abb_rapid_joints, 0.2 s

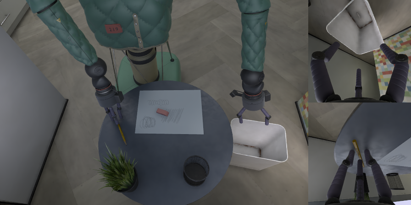R joints 1 36 89 44 -135 16 80, 462 -47 498, 36 13 -92, -72 67 -19, 29. L joints 54 50 70 23 -101 7 117, 404 549 405, 26 26 -93, -94 29 -18, 102. Torso joints 117. Camera 842 222 1259, -51 -13 -85, -7 99 -10
T_ROB_R: MoveAbsJ [1.2,35.8,89.2,44.3,-135.2,15.6,79.9], vmax, fine, tool0;
T_ROB_R: g_MoveTo 29.3;
T_ROB_L: MoveAbsJ [53.6,50.5,70.5,22.5,-100.6,7.5,116.6], vmax, fine, tool0;
T_ROB_L: g_MoveTo 101.9;
Set_torso [116.9];

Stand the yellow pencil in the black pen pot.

T_ROB_R: MoveAbsJ [1.5,36.9,88.9,43.6,-135.7,15.6,79.9], vmax, fine, tool0;
T_ROB_L: MoveAbsJ [53.5,50.5,70.3,22.7,-100.5,7.5,116.6], vmax, fine, tool0;
